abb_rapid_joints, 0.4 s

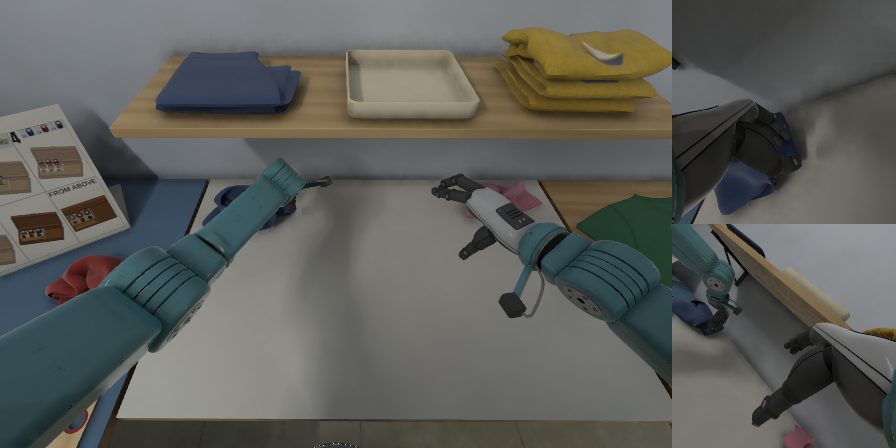R joints 7 49 -18 130 23 -37 27, 477 -200 202, 52 24 -82, 74 35 57, 96, tips 16 -13 123, 21 106 124, 4 107 125. L joints 55 -3 -39 41 -8 -57 69, 677 119 46, 15 -8 -99, -88 -47 -9, 29, tips 15 -25 125, 21 -69 126, 5 -69 125. Torso joints 352. Base. Head 0 50. Camera 130 0 604, 65 0 -76, 0 -100 0
T_ROB_R: MoveAbsJ [6.8,49.3,-18.1,129.9,22.5,-36.6,26.8], vmax, fine, tool0;
T_ROB_R: g_MoveTo 96.0;
T_ROB_R: Set_thumb [15.6,-12.6,122.9];
T_ROB_R: Set_index [20.9,105.8,124.2];
T_ROB_R: Set_middle [4.3,106.5,125.4];
T_ROB_L: MoveAbsJ [55.2,-2.6,-38.6,40.9,-7.8,-57.2,68.6], vmax, fine, tool0;
T_ROB_L: g_MoveTo 29.5;
T_ROB_L: Set_thumb [15.3,-24.6,124.6];
T_ROB_L: Set_index [20.8,-68.9,125.7];
T_ROB_L: Set_middle [4.6,-69.2,125.0];
Set_torso [352.1];
Set_base [0.0,0.0,0.0];
Set_head [0.0,49.7];

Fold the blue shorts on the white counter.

T_ROB_R: MoveAbsJ [6.9,49.3,-18.1,129.8,22.5,-36.6,26.8], vmax, fine, tool0;
T_ROB_R: Set_thumb [16.2,-12.4,123.4];
T_ROB_R: Set_index [20.9,105.7,124.2];
T_ROB_R: Set_middle [4.3,106.3,125.5];
T_ROB_L: MoveAbsJ [56.7,-1.9,-40.7,37.3,-5.6,-54.5,69.3], vmax, fine, tool0;
T_ROB_L: g_MoveTo 29.9;
T_ROB_L: Set_thumb [15.4,-24.8,124.4];
T_ROB_L: Set_index [20.8,-68.4,125.6];
T_ROB_L: Set_middle [4.6,-69.4,125.0];
Set_base [-0.2,0.2,0.0];
Set_head [-0.1,49.5];
